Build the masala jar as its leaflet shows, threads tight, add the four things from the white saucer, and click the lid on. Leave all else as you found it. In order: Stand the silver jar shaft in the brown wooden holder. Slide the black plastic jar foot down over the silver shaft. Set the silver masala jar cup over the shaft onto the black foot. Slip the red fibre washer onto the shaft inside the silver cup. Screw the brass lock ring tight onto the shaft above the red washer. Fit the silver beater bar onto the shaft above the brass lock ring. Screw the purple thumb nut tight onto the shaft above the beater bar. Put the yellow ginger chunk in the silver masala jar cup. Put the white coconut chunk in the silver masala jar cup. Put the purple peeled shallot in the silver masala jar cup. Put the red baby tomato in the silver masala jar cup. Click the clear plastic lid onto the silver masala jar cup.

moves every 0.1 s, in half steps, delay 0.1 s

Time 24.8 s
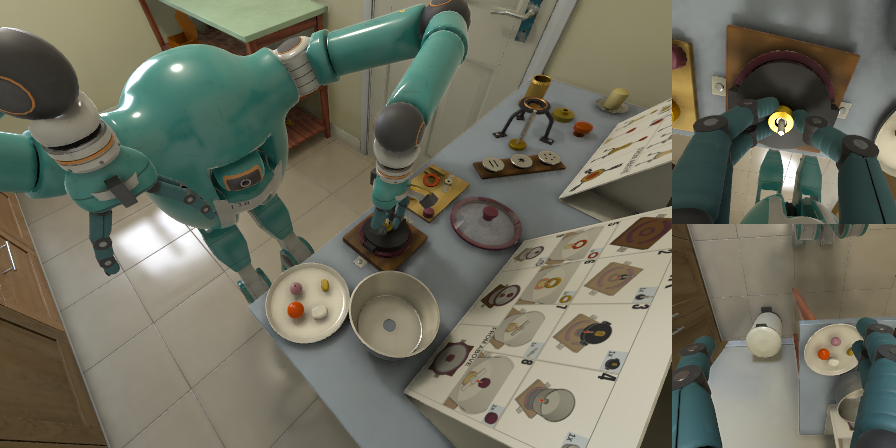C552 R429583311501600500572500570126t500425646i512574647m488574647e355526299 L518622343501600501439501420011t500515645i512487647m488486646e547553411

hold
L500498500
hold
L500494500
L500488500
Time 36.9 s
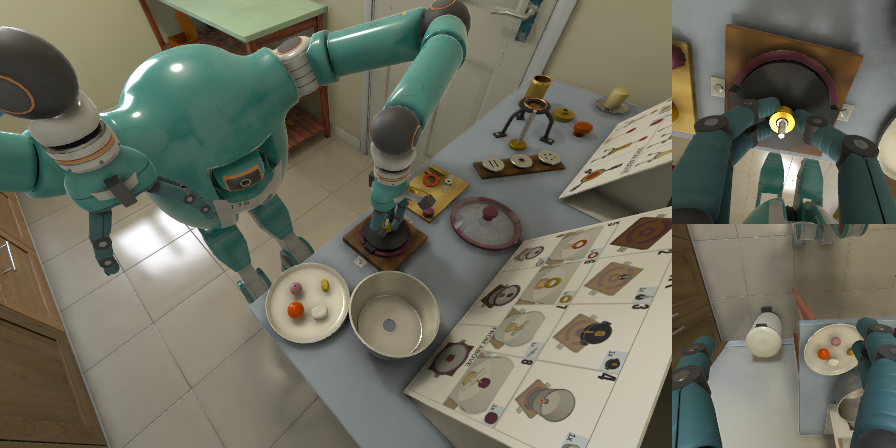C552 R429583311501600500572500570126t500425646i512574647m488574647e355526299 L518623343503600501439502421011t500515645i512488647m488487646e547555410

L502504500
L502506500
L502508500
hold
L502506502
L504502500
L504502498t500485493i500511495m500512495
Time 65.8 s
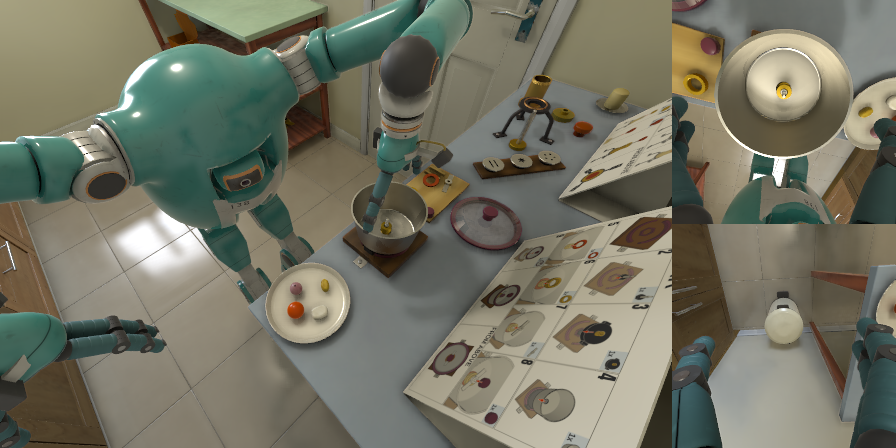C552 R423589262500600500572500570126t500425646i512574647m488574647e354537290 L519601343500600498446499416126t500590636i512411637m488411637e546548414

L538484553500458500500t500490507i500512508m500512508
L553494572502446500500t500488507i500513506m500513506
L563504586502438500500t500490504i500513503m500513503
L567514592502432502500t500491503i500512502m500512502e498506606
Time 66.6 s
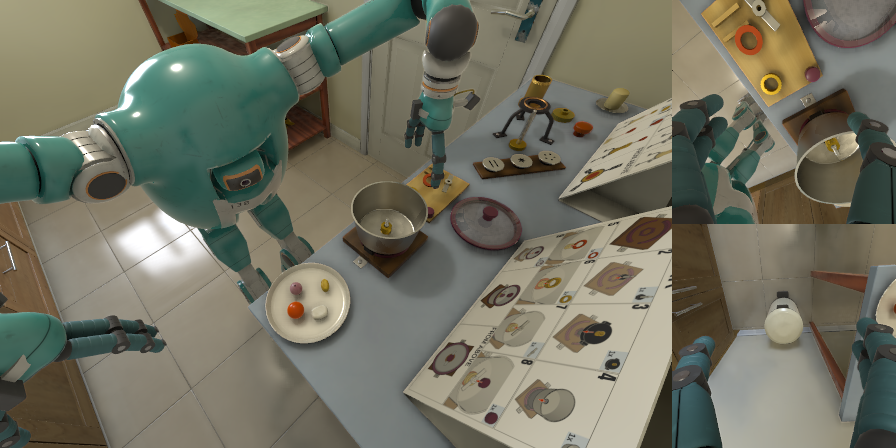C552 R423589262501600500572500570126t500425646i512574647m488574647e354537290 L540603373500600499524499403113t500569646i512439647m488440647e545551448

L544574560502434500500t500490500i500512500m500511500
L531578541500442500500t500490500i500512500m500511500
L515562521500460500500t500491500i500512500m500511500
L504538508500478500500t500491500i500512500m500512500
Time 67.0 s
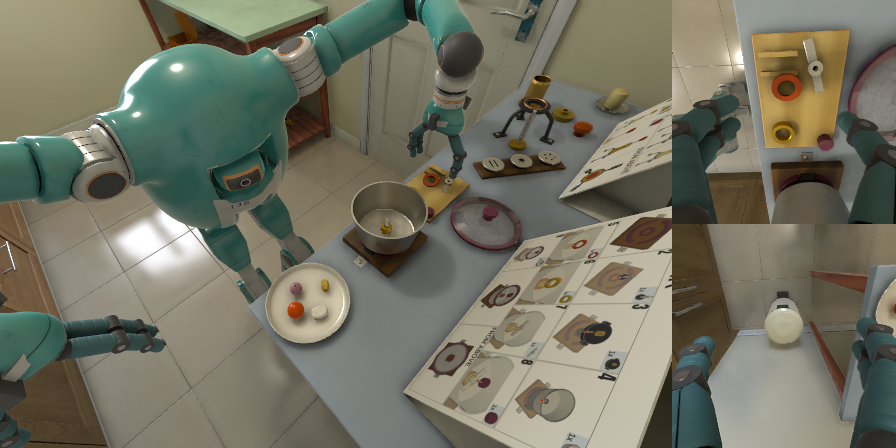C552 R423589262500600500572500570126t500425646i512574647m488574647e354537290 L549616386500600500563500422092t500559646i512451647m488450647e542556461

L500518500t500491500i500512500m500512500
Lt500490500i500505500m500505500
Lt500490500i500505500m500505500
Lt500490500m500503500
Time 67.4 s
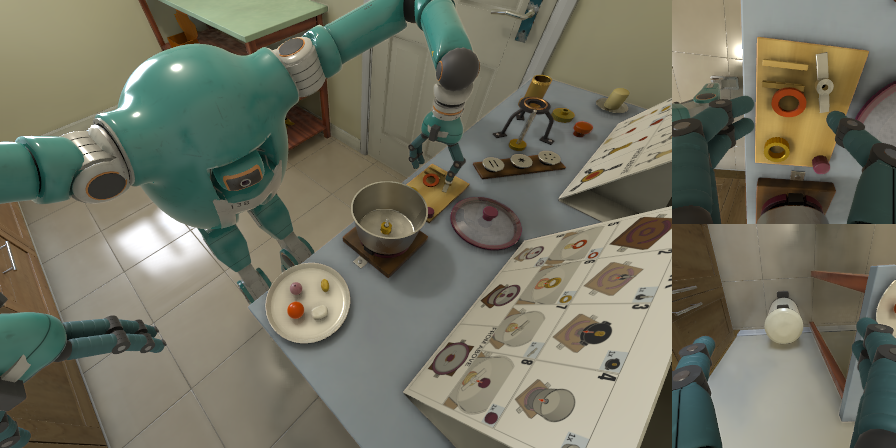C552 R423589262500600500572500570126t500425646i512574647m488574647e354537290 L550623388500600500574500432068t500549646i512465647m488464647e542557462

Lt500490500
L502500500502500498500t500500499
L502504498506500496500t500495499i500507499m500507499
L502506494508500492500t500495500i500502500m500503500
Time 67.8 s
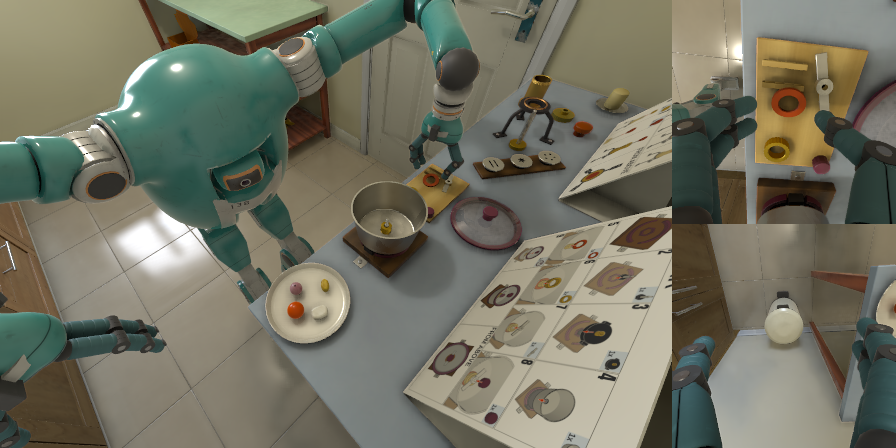C552 R423589262500600500572500570126t500425646i512574647m488574647e354537290 L550623388501600500574500432053t500537646i512468647m488467647e542557461

L502510494508500492500t500495500
L502510496510500492500t500499500i500499500
L502512496508500492500t500498500i500499500
L502512496506500494500
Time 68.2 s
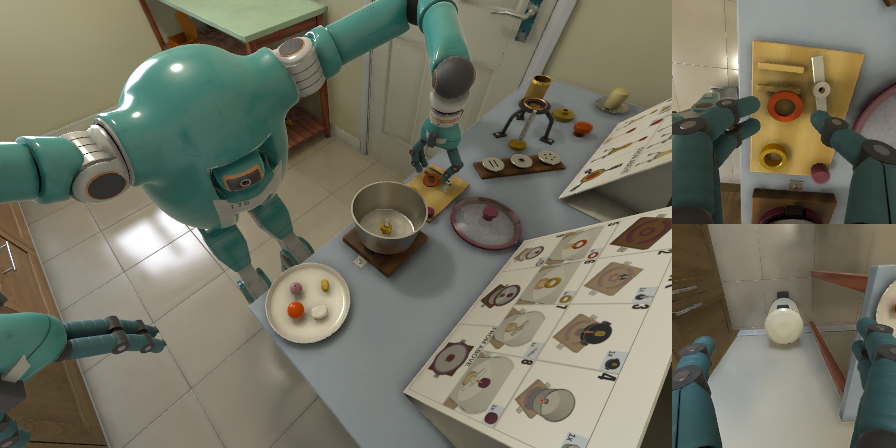C552 R423589262500600500572500570126t500425646i512574647m488574647e354537290 L551625387506600507574500432047t500534646i512470647m488470647e544557457

L500512498504500496500
L500510498504500498500
L500510500
L502512500
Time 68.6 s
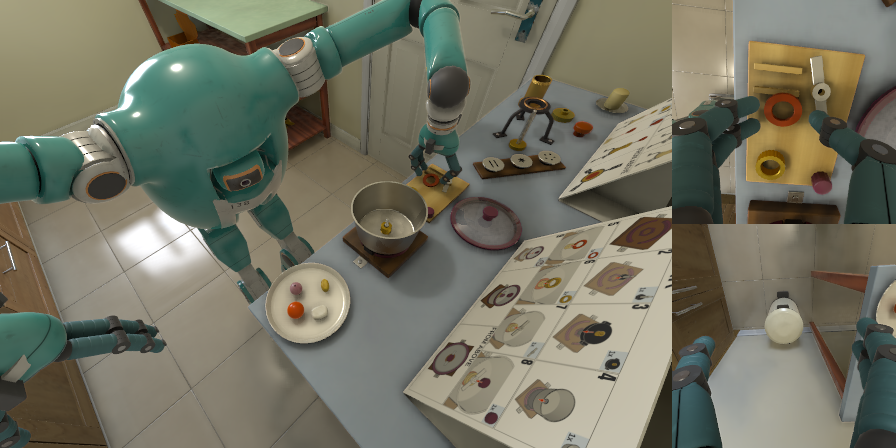C552 R423589262500600500572500570126t500425646i512574647m488574647e354537290 L551627386510599510573500432045t500532646i512470647m488470647e546558454

L500512500
L500510500e500498498
L500508500e500496496
Le500498496
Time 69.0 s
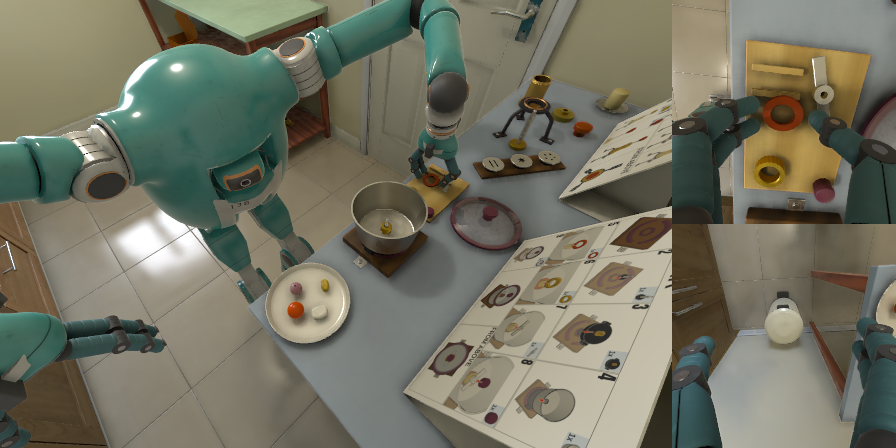C552 R423589262500600500572500570126t500425646i512574647m488574647e354537290 L551630387510599511574500432045t500532646i512470647m488470647e546558454

L500502500
L500500500
hold
hold
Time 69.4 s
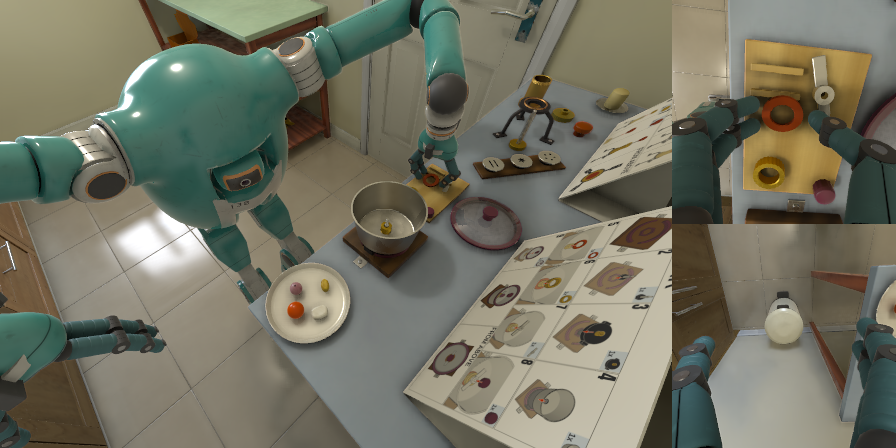C552 R423589262500600500572500570126t500425646i512574647m488574647e354537290 L551630386510599511573500432045t500532645i512470647m488470647e546557454

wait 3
Lt500499500i500501500m500501500
Lt500495500i500505500m500506500
hold
Lt500495500i500505500m500506500
Lt500495500i500505500m500506500
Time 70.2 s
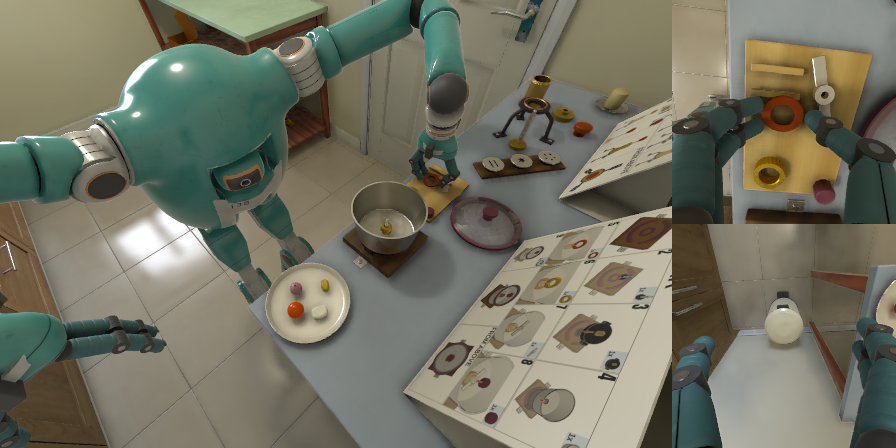C552 R423589262500600500572500570126t500425646i512574647m488574647e354537290 L551630386510599511573500432036t500528645i512474647m488474647e546557454

Lt500495500i500505500m500506500
Lt500499500i500505500m500501500
Lt500498499i500501499m500502499
Lm500502499
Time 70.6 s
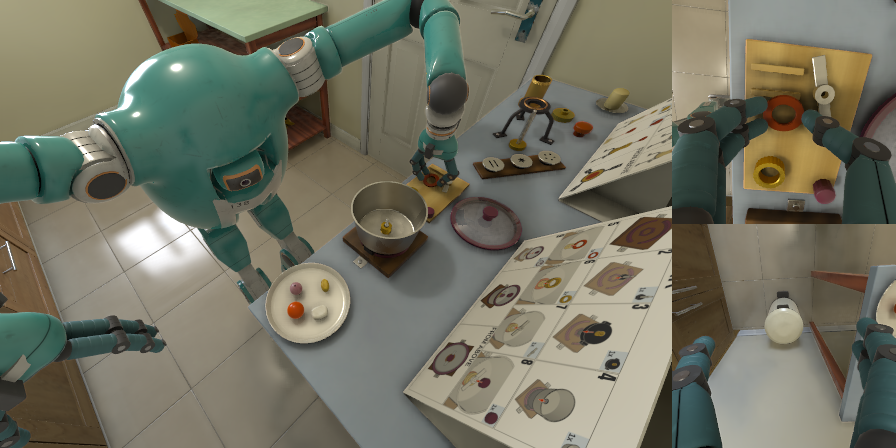C552 R423589262500600500572500570126t500425646i512574647m488574647e354537290 L551630386510599511573500432032t500526646i512477647m488477647e546557454

Lt500497499
Li500501500
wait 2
L500492500
L500480500
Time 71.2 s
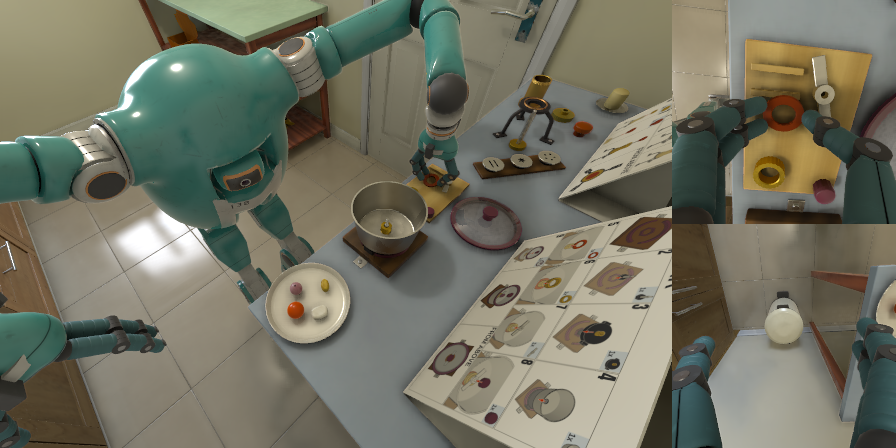C552 R423589262500600500572500570126t500425646i512574647m488574647e354537290 L551630386510599511573500432032t500525645i512476646m488477647e546557454

L496456494498492500500
L487434484496484502500t500499500i500501500m500502500
L475422467494478506500t500498500i500503500m500503500
L477448471496484504500t500496500i500505500m500505500
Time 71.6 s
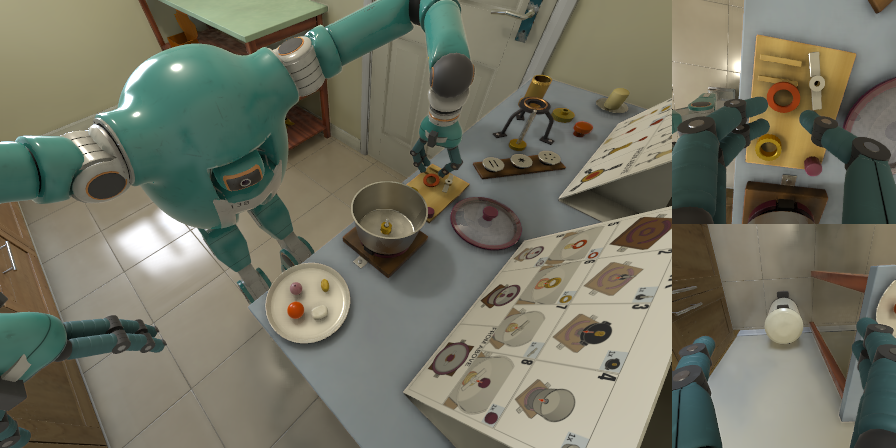C552 R423589262500600500572500570126t500425646i512574647m488574647e354537290 L550619384508599509579499438028t500523645i512477646m488479646e545556454

L490480486m500505500
Lt500496500i500505500m500505500
Lt500496501i500505500m500505500
L500500500i500505500m500505500
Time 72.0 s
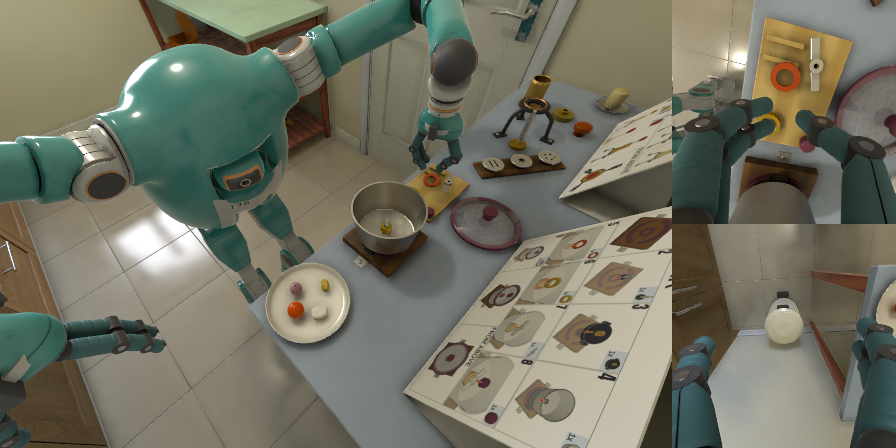C552 R423589262500600500572500570126t500425646i512574647m488574647e354537290 L547614381506599508582500442018t500519645i512483646m488485647e546554451

Lt500496500i500505500m500505500
Lt500495500i500505500m500505500
Lt500495500i500505500m500505500
Lt500495500i500505500m500505500
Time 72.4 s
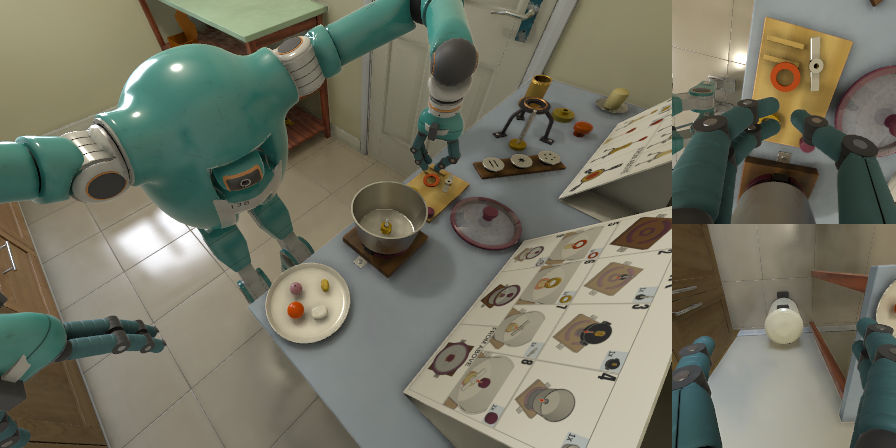C552 R423589262500600500572500570126t500425646i512574647m488574647e354537290 L547614381506599508582500442008t500514645i512488647m488490647e546554451

Lt500495500i500505500m500505500
Lt500503500i500496500m500494500
L502504502t500512500i500487500m500485500
L502506504t500519500i500480500m500478500
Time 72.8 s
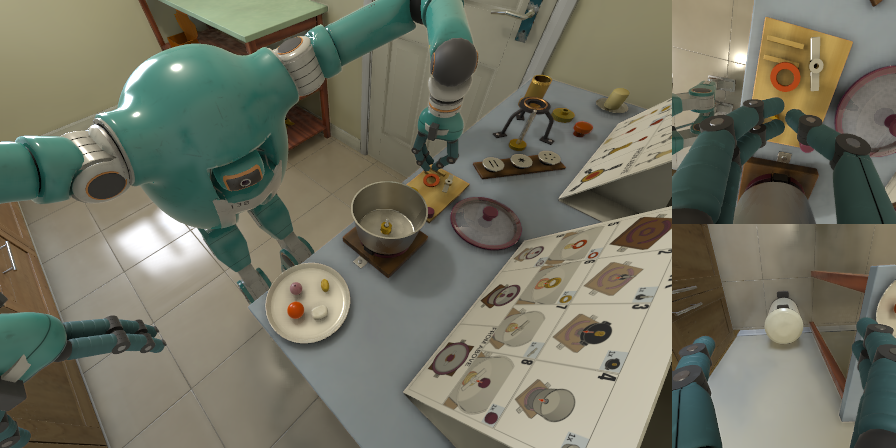C552 R423589262500600500572500570126t500425646i512574647m488574647e354537290 L547614381506599508582500442003t500511646i512491647m488492647e546554451

L504510508498502500500m500483500
L508514510498502502500
L510518512498502502500
L510520512496502502500
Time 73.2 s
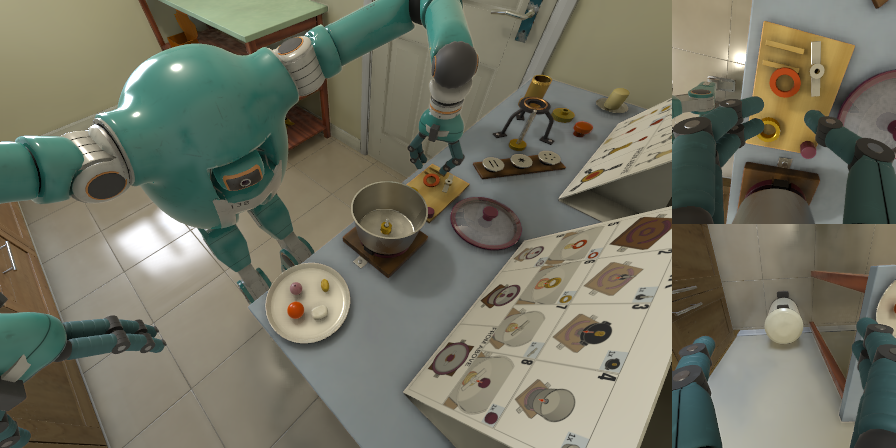C552 R423589262500600500572500570126t500425646i512574647m488574647e354537290 L549617383506600507581500441038t500528646i512473647m488473647e545555453

L508520512
L508518512498502502500
L508518512498502502500
L508516510496502502500
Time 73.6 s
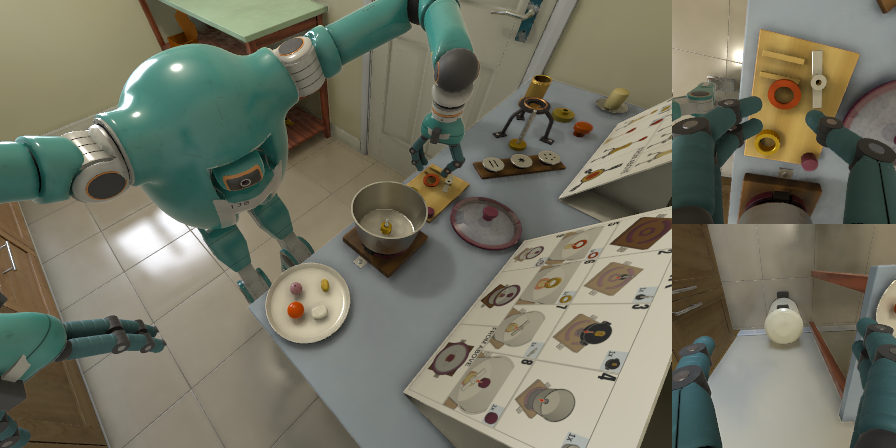C552 R423589262500600500572500570126t500425646i512574647m488574647e354537290 L550621385504600505580500440040t500529646i512472647m488472647e544556456

L506514508
L506510506
L502504502500502500500
hold
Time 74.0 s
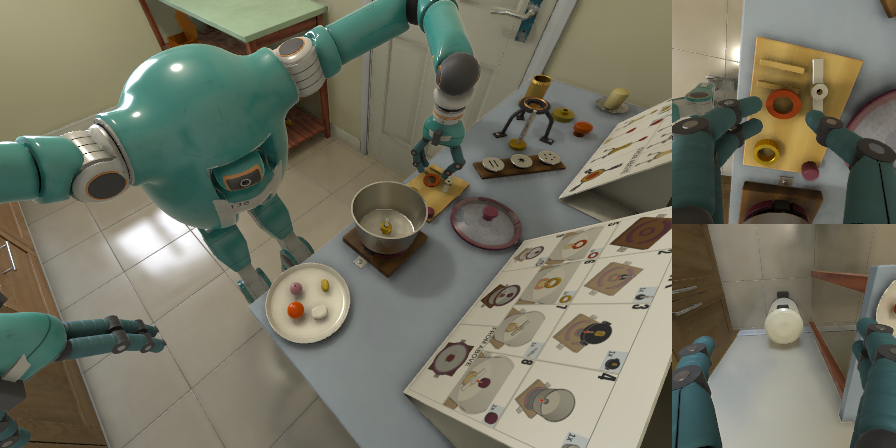C552 R423589262500600500572500570126t500425646i512574647m488574647e354537290 L552623387503600504580500439040t500529646i512472647m488472647e544557458

L500500500
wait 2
L500504500
L500508500
L500512500
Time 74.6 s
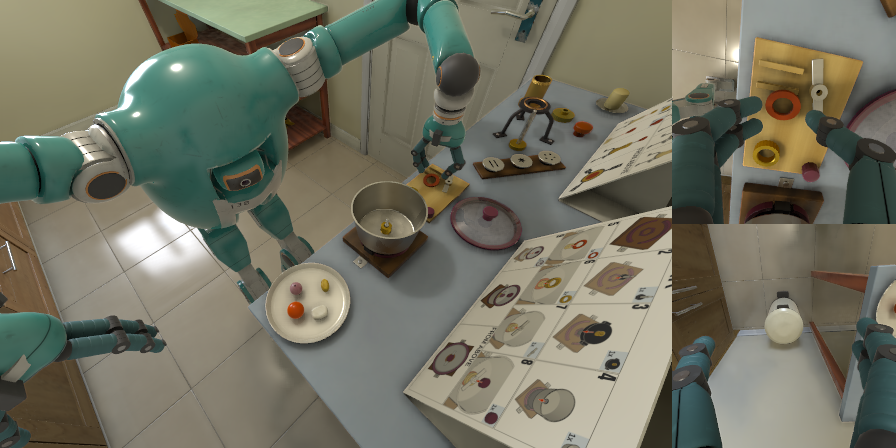C552 R423589262500600500572500570126t500425646i512574647m488574647e354537290 L552624387503600504579500439040t500529646i512472647m488472647e544557459

L500512500
L500512500
L500512500
L500512500
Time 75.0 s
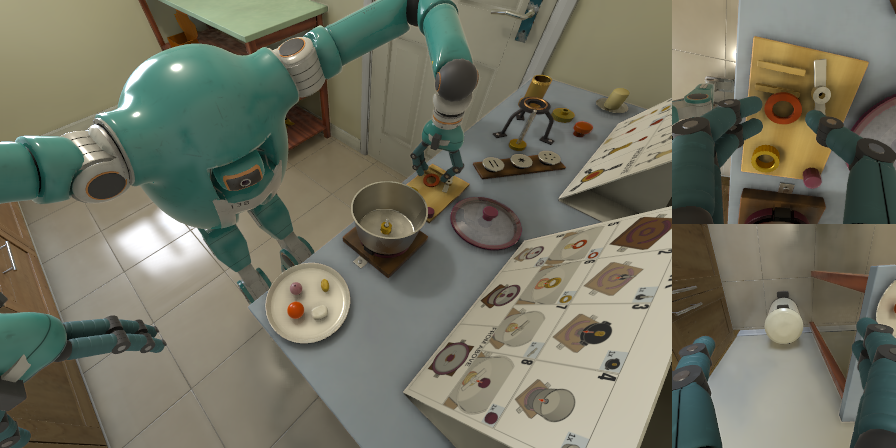C552 R423589262500600500572500570126t500425646i512574647m488574647e354537290 L552627387503600504579500439040t500529646i512472647m488472647e544557458

L500512500
L500512500
L500512500
L500512500
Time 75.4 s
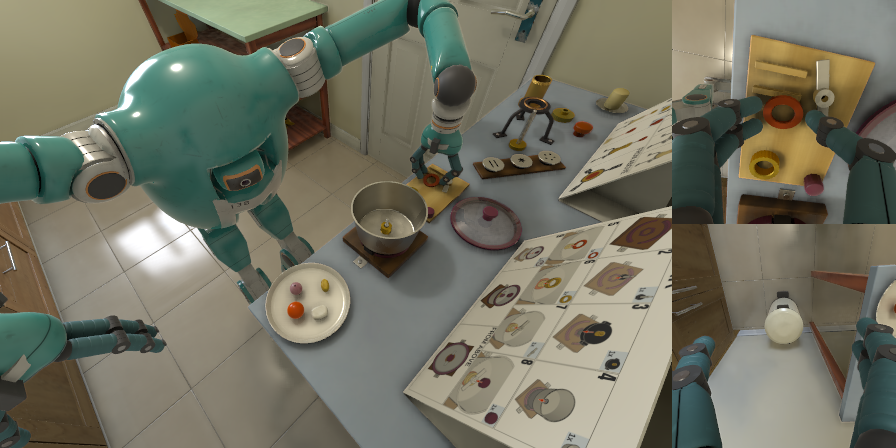C552 R423589262500600500572500570126t500425646i512574647m488574647e354537290 L552629387504600504579500439040t500529646i512472647m488472647e544558458

L500510500
L500506500
L500500500
hold
hold
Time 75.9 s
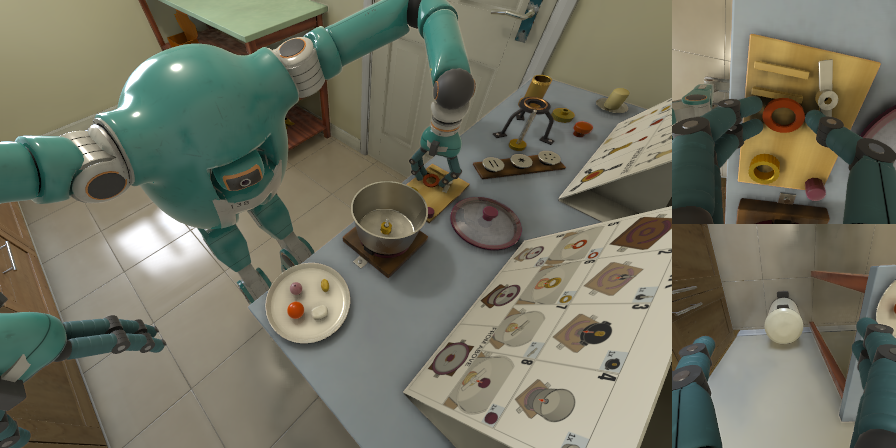C552 R423589262500600500572500570126t500425646i512574647m488574647e354537290 L552630387503600504579500439039t500529646i512472647m488473646e545558458

hold
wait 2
Lt500495500i500505500m500504500
hold
Lt500495500i500505500m500505500
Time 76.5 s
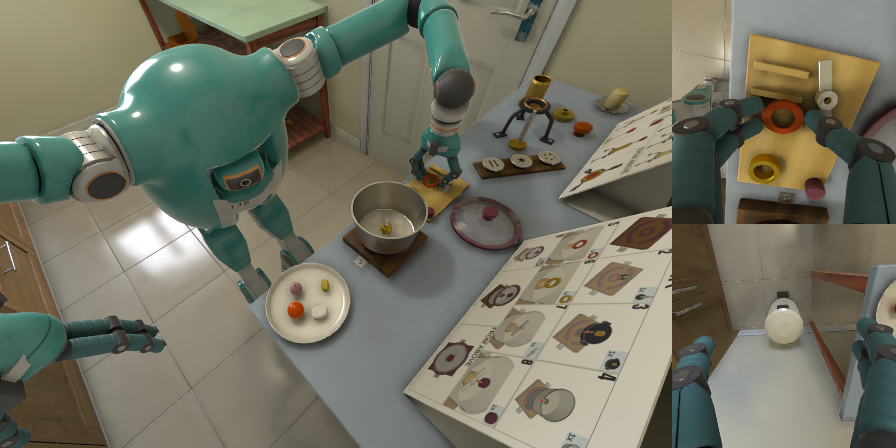C552 R423589262500600500572500570126t500425646i512574647m488574647e354537290 L552630387503600504579500439036t500527646i512474647m488473646e545558458

Lt500499500i500505500m500499500
Li500505500
Lt500496499i500502499m500502499
Li500501499m500503499
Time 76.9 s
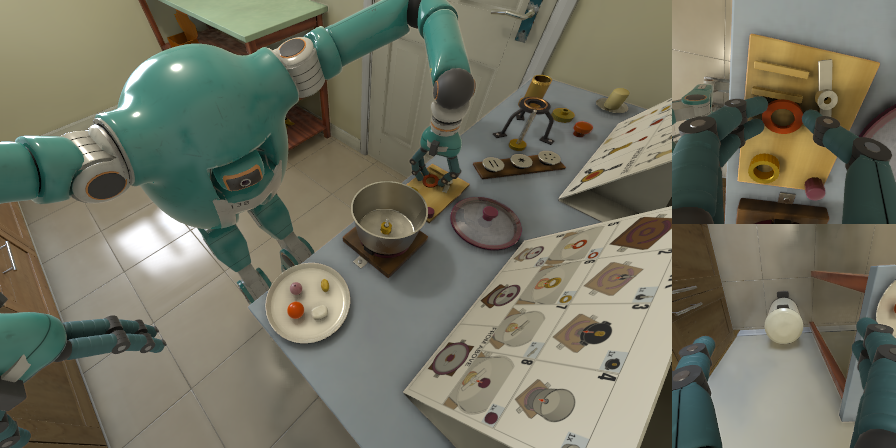C552 R423589262500600500572500570126t500425646i512574647m488574647e354537290 L552630387503600504579500439033t500526646i512477647m488473647e545558458

Lm500503500
Li500502499
hold
hold
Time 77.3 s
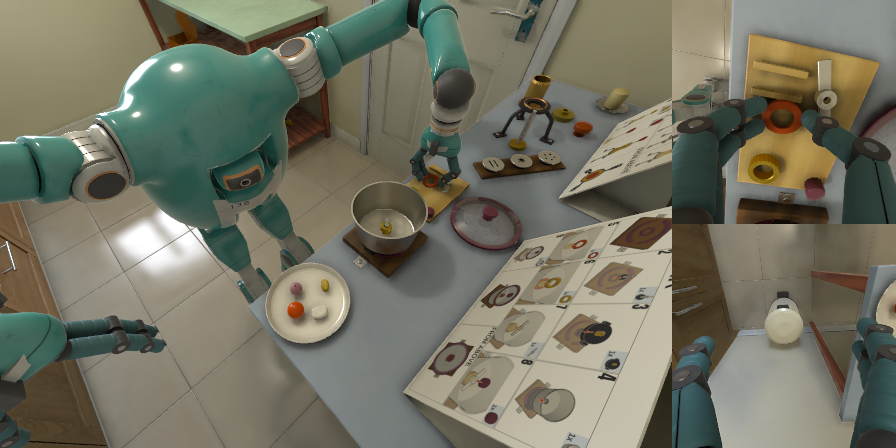C552 R423589262500600500572500570126t500425646i512574647m488574647e354537290 L552630387503600504579500439032t500525646i512477647m488474647e545558458

L500492500
L500480498498498500500
L496456494498494502500
L488434486496488504500
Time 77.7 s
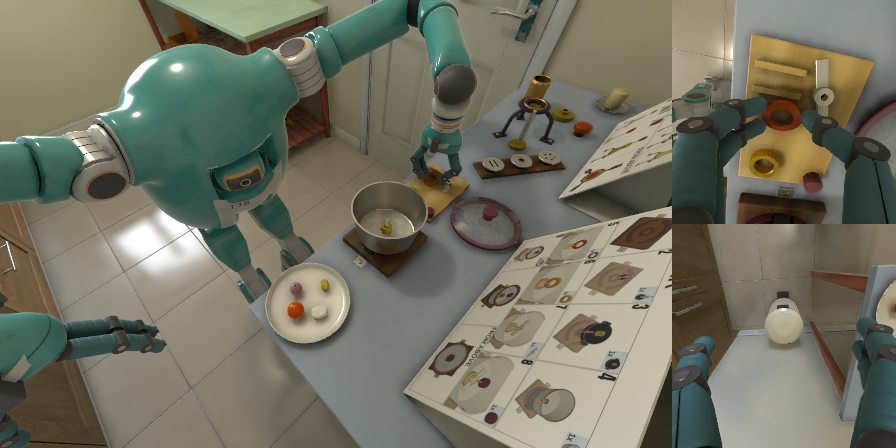C552 R423589262500600500572500570126t500425646i512574647m488574647e354537290 L552627387503600503580499440031t500524646i512476646m488476647e544558458

L475418467494482504500
L460414447494478504500
L448420432494478506500
L441430424494478506500e512476434
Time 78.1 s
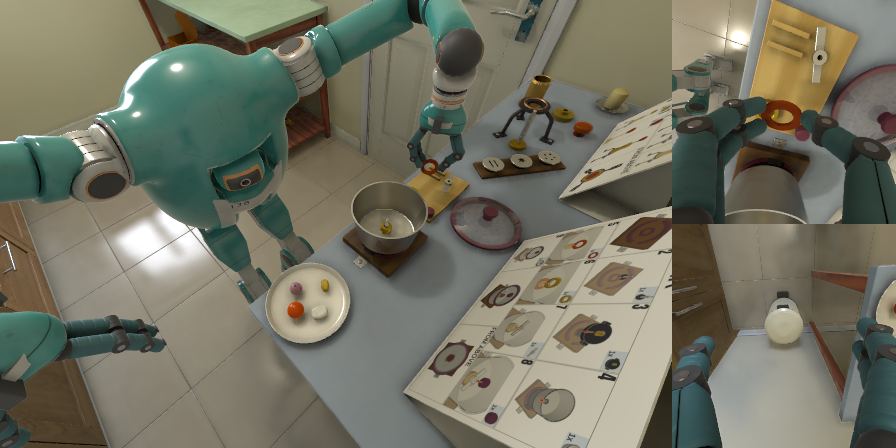C552 R423588262500600500572500570126t500425646i512574647m488574647e354537290 L545610378500600499587499451031t500524646i512476646m488476647e545555455

L437442420492476504500e507472428
L433454416492476504500e505474422
L429474411492476504500e503478416
L431498410492476504500e499482416
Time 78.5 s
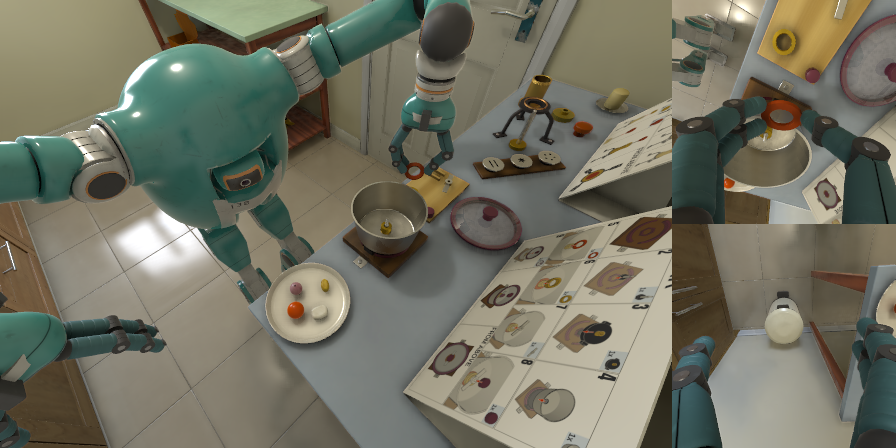C552 R423588262500600499572500570126t500425646i512574647m488574647e354537290 L531598360498600494594500467031t500524646i512476646m488476647e547549439

L439536422490476504500e501502430
L452566440490478502500e504516446
L473578467492484502500
L492570486496488502500
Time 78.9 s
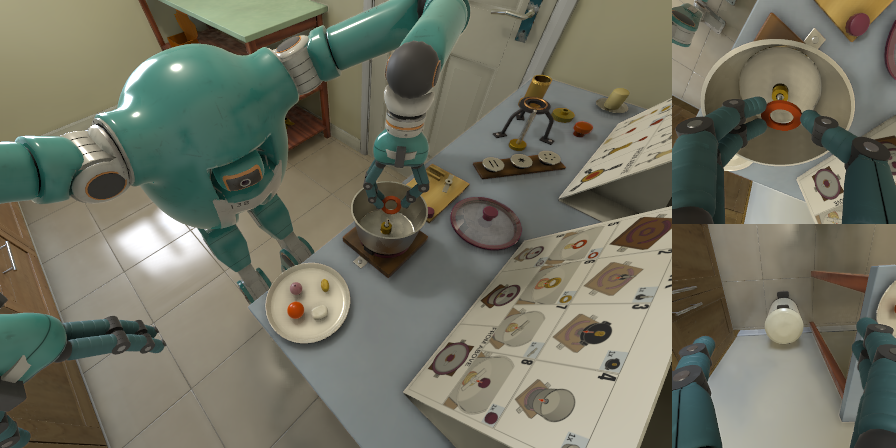C552 R423589262500600500572500570126t500425646i512574647m488574647e354537290 L519607345497599488599501483031t500524646i512476646m488476647e547549423

L500550498
L500530500498498500500
L500514502
hold
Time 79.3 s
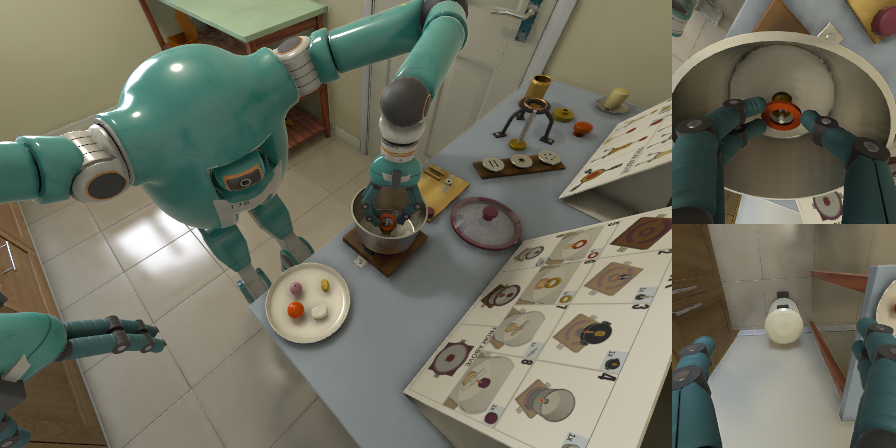C552 R423589262500600500572500570126t500425646i512574647m488574647e354537290 L519617344497599486599501487031t500524646i512476646m488476647e548553421

hold
L500500500
hold
L502502502492500504500
L502504504484500509500
L504506506482500511500
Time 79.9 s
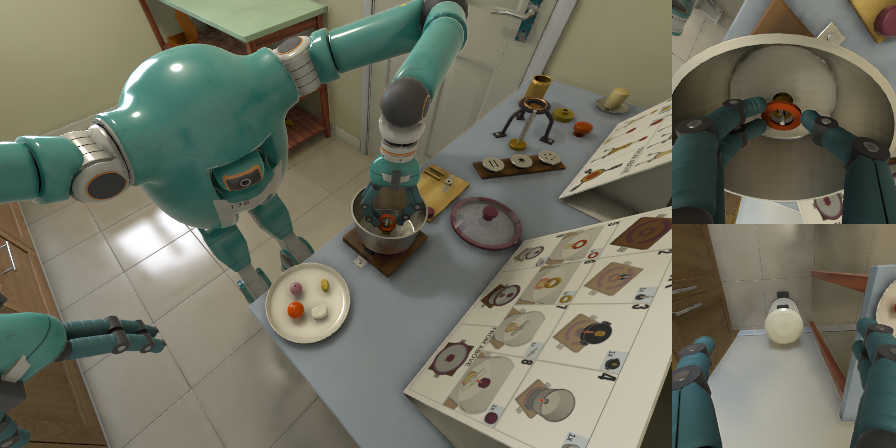C552 R423589262500600500572500570126t500425646i512574647m488574647e354537290 L519617344496599484599502487031t500524646i512476646m488476647e549554423

L502506504484500509500
L502508502490500504500
L500510500
L500512500
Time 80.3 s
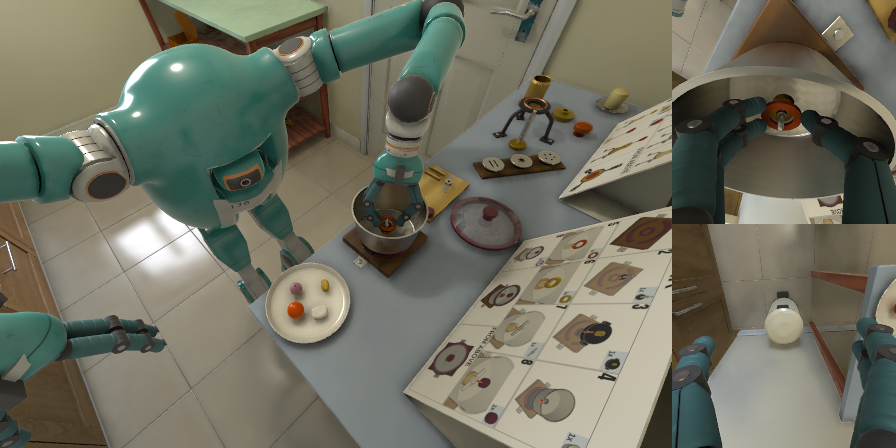C552 R423589262500600500572500570126t500425646i512574647m488574647e354537290 L519618345491596474599506487031t500524646i512476646m488476647e550556431

L500512500502500500500
L500512500506500498500
L500510498508500496500
L500508498508500496500
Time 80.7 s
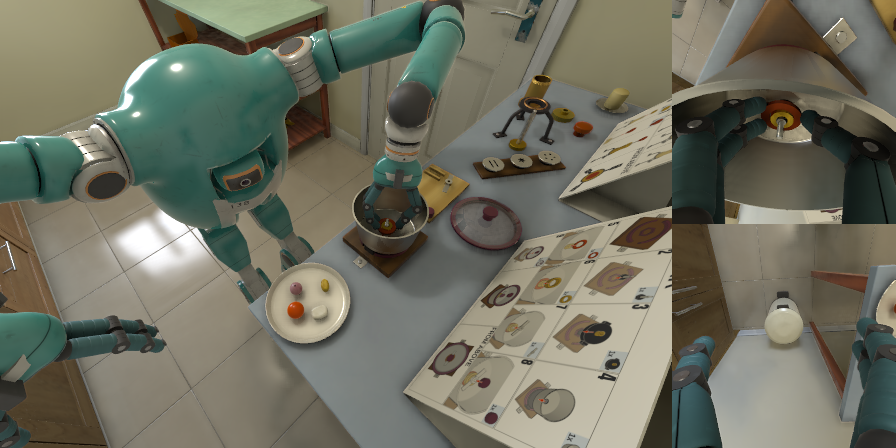C552 R423589262500600500572500570126t500425646i512574647m488574647e354537290 L519621345491596475599506487031t500524646i512476646m488476647e550557429

L500506498506500496500
hold
L500500500500500500500
L500500500498500502500
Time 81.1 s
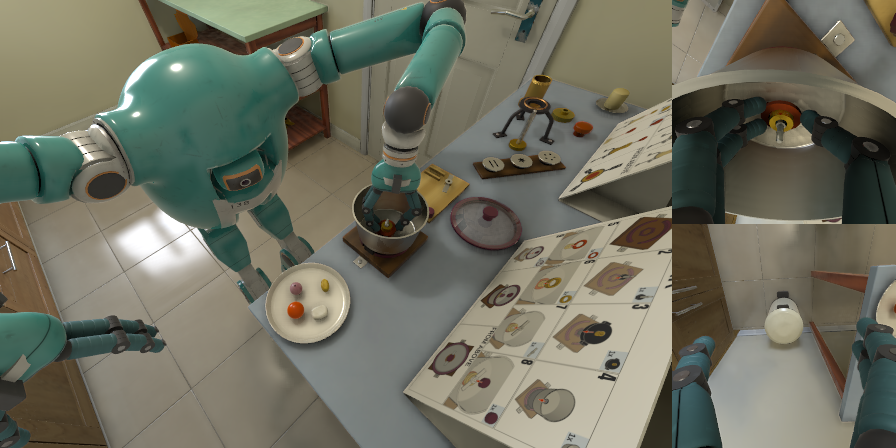C552 R423589262500600500572500570126t500425646i512574647m488574647e354537290 L519622345494598479599503487031t500524646i512476646m488476647e550557426

hold
hold
hold
hold
hold
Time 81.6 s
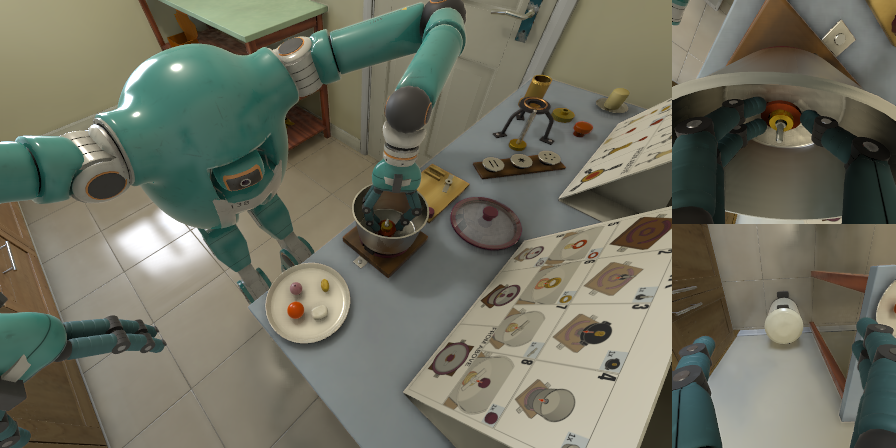C552 R423589262500600500572500570126t500425646i512574647m488574647e354537290 L519622345493597478599504487031t500524646i512476646m488476647e550557427

Lt500499500i500501500
Lt500501500i500499500m500499500
Lt500502500i500498500m500498500
Lt500504500i500496500m500496500
Lt500505500i500495500m500495500
Lt500506500i500495500
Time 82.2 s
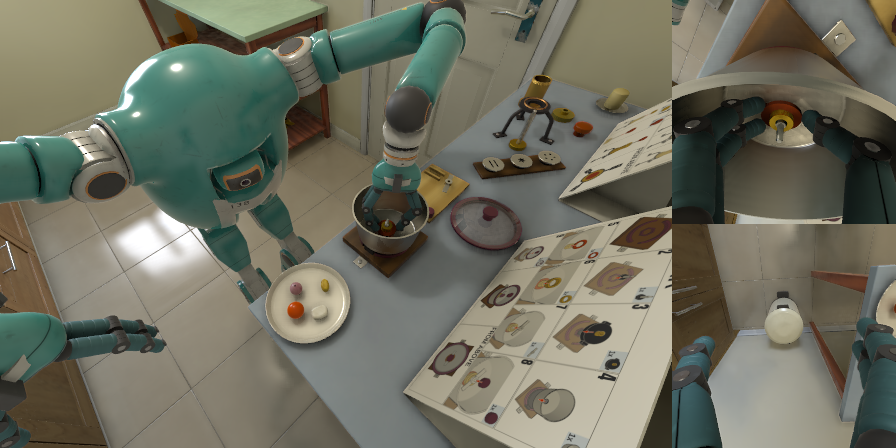C552 R423589262500600500572500570126t500425646i512574647m488574647e354537290 L519622345493597478599504487033t500525646i512475646m488475647e550557427

Lt500506500
L502492502
L502482502t500504499
L502466500i500500501
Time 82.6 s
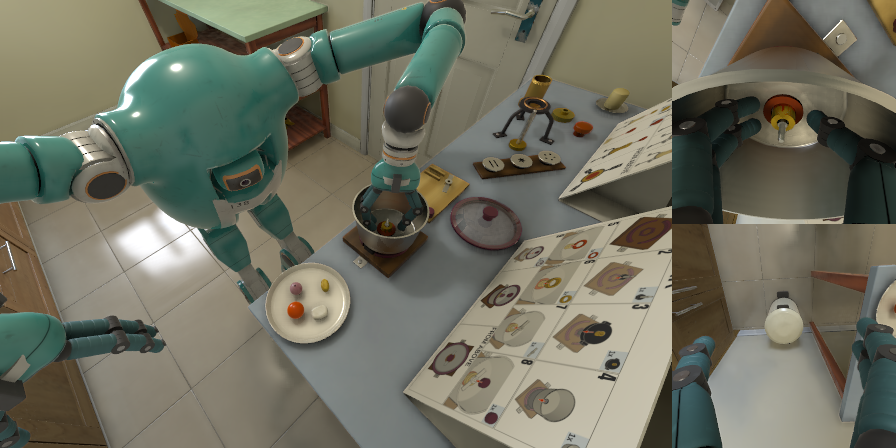C552 R423589262500600500572500570126t500425646i512574647m488574647e354537290 L519622345493597478599504487043t500531646i512470646m488471647e550557427

L504452502500496500500t500502500i500501500
L506430510502484500500i500501500
L513416524506472500500t500499501
L528420551510456500500t500498500
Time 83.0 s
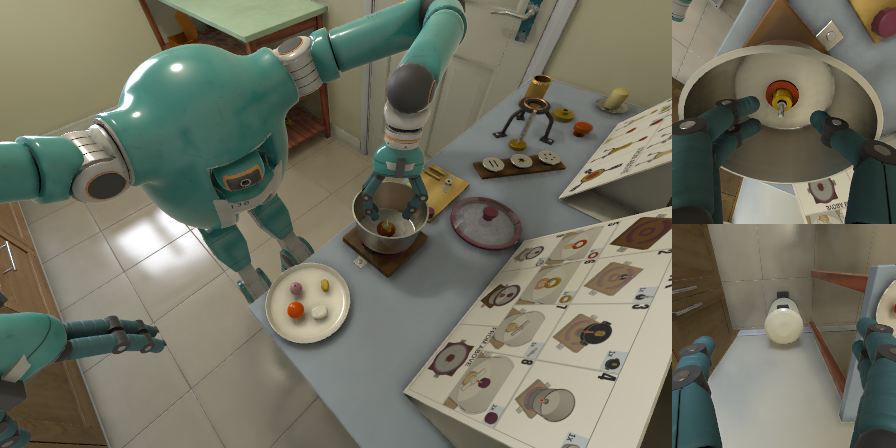C552 R423589262500600500572500570126t500425646i512574647m488574647e354537290 L520611346494597478600504492046t500534645i512470647m488471647e549553429

L545436576512444500500t500497500
L553468594514440501500
L556504598514440503500t500499500e485498581
L551548584514440503500e488510568
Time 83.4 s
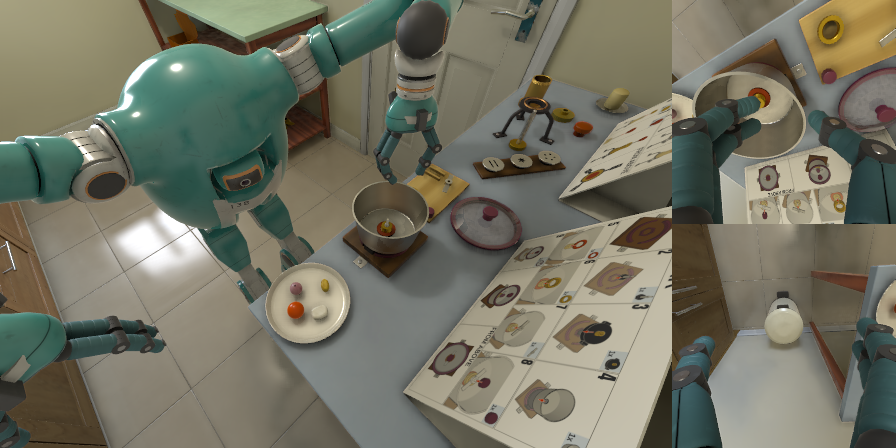C552 R423589262500600500572500570126t500425646i512574647m488574647e354537290 L528598360501599485595503530044t500531646i512470646m488471647e546549441

L540580563514440505500
L525598539514444505500
L513596520510450506500
L504572508506466504500
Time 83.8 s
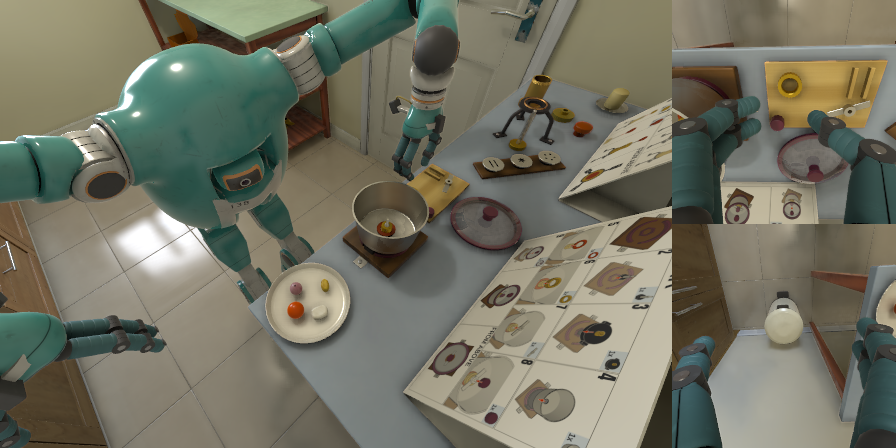C552 R423589262500600500572500570126t500425646i512574647m488574647e354537290 L537613375502600496573501568043t500531646i512470646m488471647e545552451

L502544502504482502500
L500518500
L500506500500498500500
hold
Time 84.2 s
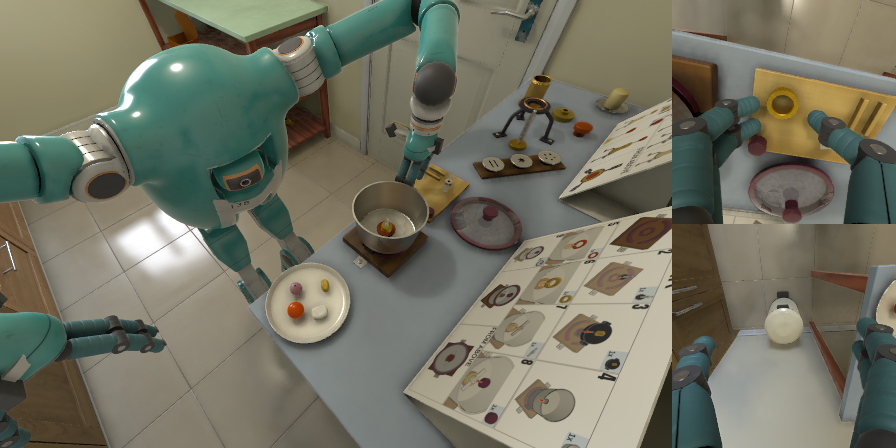C552 R423589262500600500572500570126t500425646i512574647m488574647e354537290 L537623376500600500561500580043t500531646i512470646m488471647e546555450

hold
L500502500t500499500
L500506500
L500510500
L500512500
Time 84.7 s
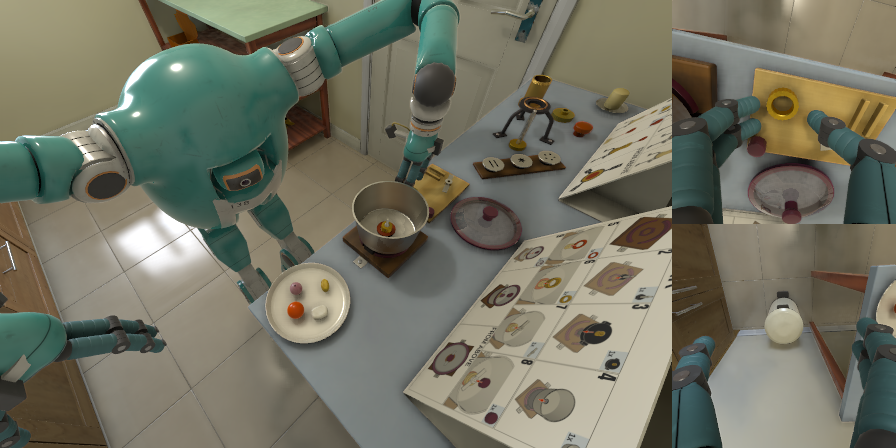C552 R423589262500600500572500570126t500425646i512574647m488574647e354537290 L537624376500600500560500580043t500530646i512470646m488471647e546556450

L498512500
L498512500
L500512500
L500512500
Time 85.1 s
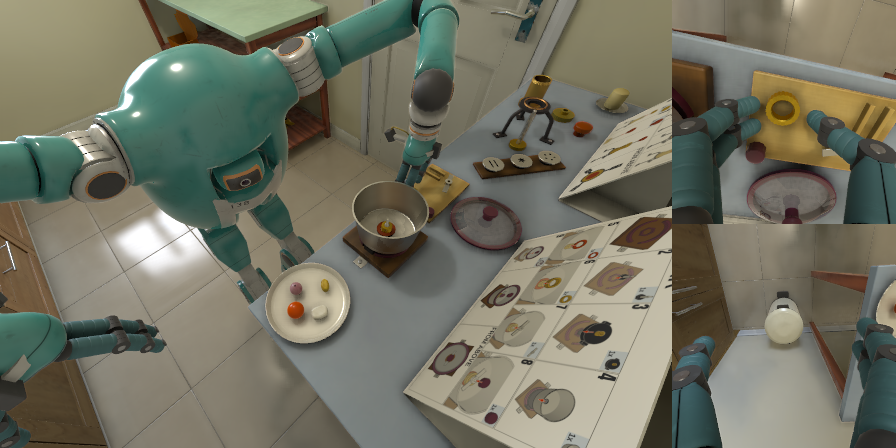C552 R423589262500600500572500570126t500425646i512574647m488574647e354537290 L537627376500600500561500580043t500530646i512470646m488471647e547556450

L500510500
L500510500
L500512500
L500512500
